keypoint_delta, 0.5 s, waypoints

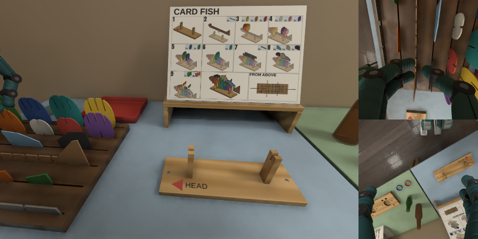R 276 -201 -15, 0 100 0, -85 0 53, 126, tips 0 -75 146, 12 74 147, -12 74 147. L -368 128 269, 0 100 -7, 11 7 99, 10, tips 0 14 145, 12 -13 146, -12 -13 146. Base. Head 32 32. Camera 283, 0 53 85, 100 0 0

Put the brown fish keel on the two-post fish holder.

R500500500 L447586492499500505499500496t500500500i500500500m500500500 B500500500 E499500
